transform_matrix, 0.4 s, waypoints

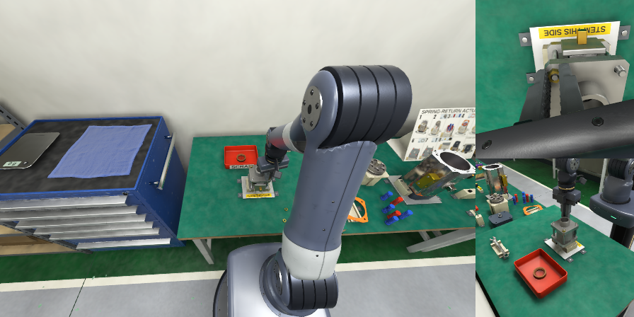R 423 -4 142, 0 0 -100, -22 97 0, 13. Base. Head -3 50. Camera 18 149 753, 64 -3 -77, -5 -100 0
matrix: -0.975 -0.223 0.001 0.423 -0.223 0.975 -0.001 -0.004 -0.001 -0.001 -1.000 0.142; gripper: 0.013
base: 0.000 0.000 0.000
head: -0.052 0.872

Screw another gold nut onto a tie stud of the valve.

matrix: -0.975 -0.223 0.001 0.423 -0.223 0.975 -0.002 -0.004 -0.001 -0.002 -1.000 0.142; gripper: 0.028
head: -0.050 0.870
